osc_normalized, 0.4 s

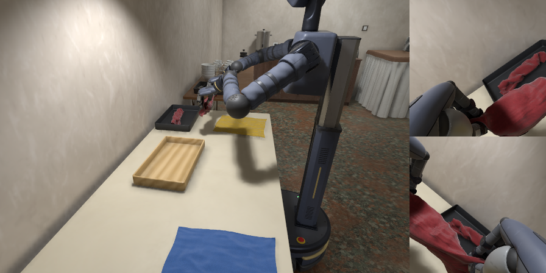R 541 -84 988, 22 14 -97, 93 28 25, 0, tips 13 35 125, 21 47 125, 3 48 126, -12 47 121, -28 90 109. L 533 96 982, 23 -10 -97, -97 -6 -22, 0, tips 15 -38 125, 21 -51 126, 4 -49 126, -13 -47 121, -28 -49 109. Base. Camera 142 1292 1409, 27 -85 -44, -95 -30 -1

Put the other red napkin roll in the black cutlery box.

[0.293, -0.301, 0.007, 0.002, -0.042, 0.055, 1.00, 0.000, 0.000, 0.000, 0.000, 0.000, 0.000, 0.000, 0.000, 0.000, 0.000, 0.000, 0.000, 0.000, 0.000, 0.000, 0.252, -0.305, 0.007, 0.004, -0.058, 0.056, 1.00, 0.000, 0.000, 0.000, 0.000, 0.000, 0.000, 0.000, 0.000, 0.000, 0.000, 0.000, 0.000, 0.000, 0.000, 0.000, 0.000, 0.000, 0.000]
